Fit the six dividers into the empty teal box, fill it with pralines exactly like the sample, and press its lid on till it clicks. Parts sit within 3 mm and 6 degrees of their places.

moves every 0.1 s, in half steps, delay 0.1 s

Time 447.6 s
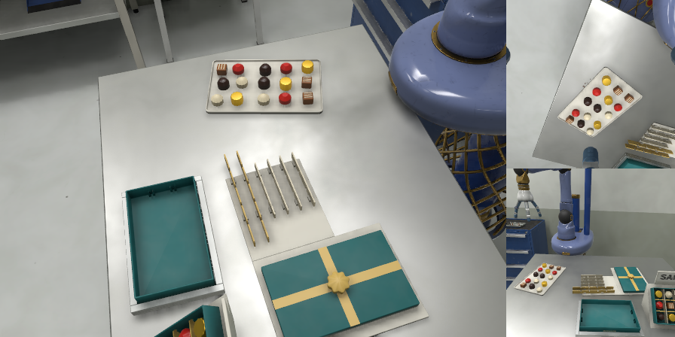C554 R543615483500600500512500401142t500418647i571541647m429541647e618540452

hold
R494500488500504500500t500506500i495497500m505497500
R484500472500510502500t500512500i490494500m510494500
R472500452500514504500t500511500i490494500m510494500
R462502434498520504500t500509499i491495499m509495499
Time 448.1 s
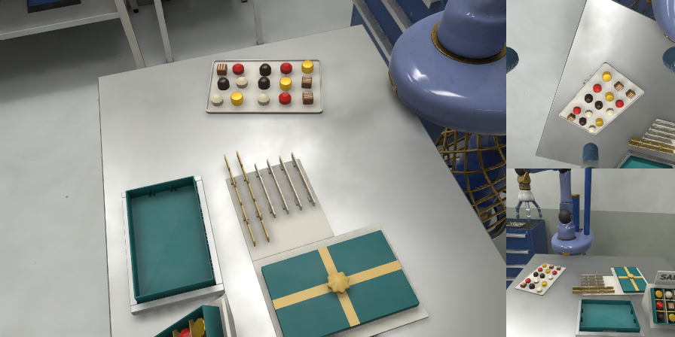C554 R540615479499600500507500400129t500427647i563536647m437536647e617540452

R458504424498524504500t500506500i491495500m509495500
R456506422498524506500t500505500i490495500m510495500
R458508422496522506500t500506500i490494500m510494500
R458510424496524506500t500507500i490494500m510494500
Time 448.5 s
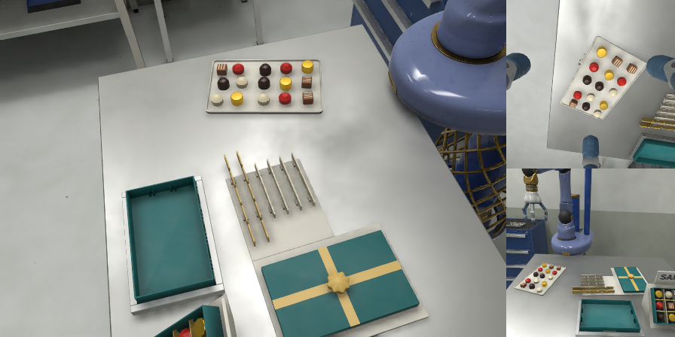C554 R531616462496600500490499401106t500436647i552530647m448530647e614540451

R456510424496524506500t500508500i490494500m510494500
R456512422496524506500t500508500i490494500m510494500
R456514422496524506500t500508500i490494500m510494500
R458516424496524506500t500508500i490494500m510494500
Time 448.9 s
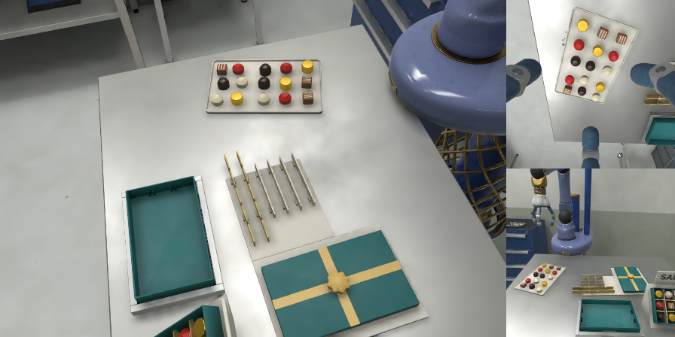C554 R522618445492600499472497404081t500446647i540523647m460523647e608540450

R458520422494524504500t500508500i489494500m511494500
R456520422494524504500t500511500i489494500m511494500
R456522422494524506500t500512500i489494500m511494500
R456524422494522506500t500512500i489494500m511494500
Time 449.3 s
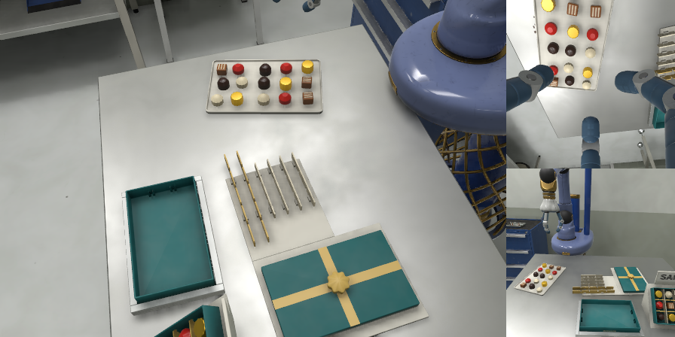C554 R513623428489599498455493411054t500457647i527516647m473516647e598541448

R456524424496522506500t500512500i490494500m510494500
R456526424496524506500t500513500i495497500m505497500
R456530424494524506500t500513500i496498500m504498500
R456532424494524506500t500504500i497498499m503498499
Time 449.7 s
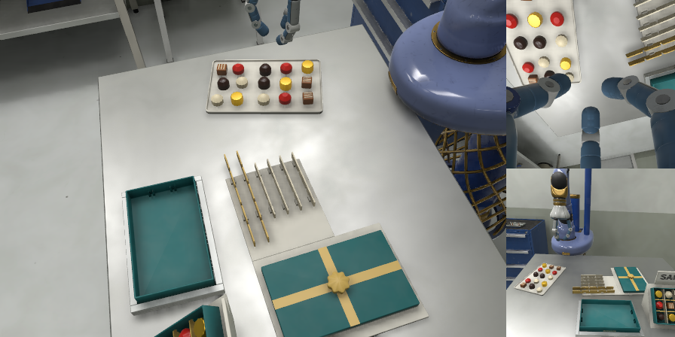C554 R504628411486599497440489421028t500473647i517510647m483510647e587543443

R456532424494524506500t500507497i488493494m512493494
R456534422494522506500t500503500i500500499m500500499
R454536422492522506500t500506498i495497497m505497497
R454538424492524506500t500511495i489493493m511493493
